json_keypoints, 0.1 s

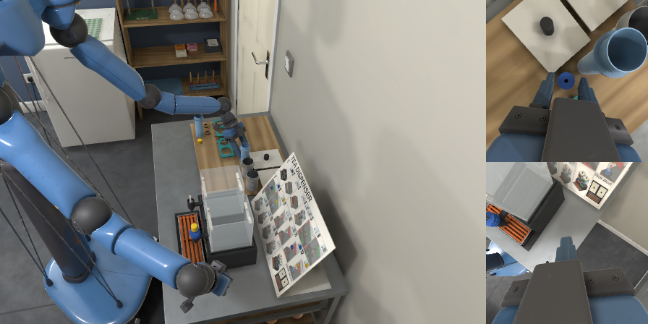R 684 -333 200, 24 52 -82, 91 -42 0, 0. L 640 382 49, 43 -25 -87, -50 -86 0, 46. Base. Camera 785 -861 1194, -8 71 -70, 99 14 3
{"right": {"points": [654.8, -394.8, 298.5, 674.5, -328.6, 199.8, 692.7, -337.0, 199.8]}, "left": {"points": [587.7, 411.3, 153.5, 622.9, 352.9, 49.3, 656.1, 410.1, 49.5]}, "base": [0.0, 0.0, 0.000]}

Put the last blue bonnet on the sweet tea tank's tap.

{"right": {"points": [655.1, -394.5, 298.4, 674.8, -328.4, 199.7, 693.0, -336.8, 199.7]}, "left": {"points": [588.1, 411.4, 142.1, 623.2, 352.9, 38.0, 656.4, 410.1, 38.0]}, "base": [0.1, 0.0, 0.000]}
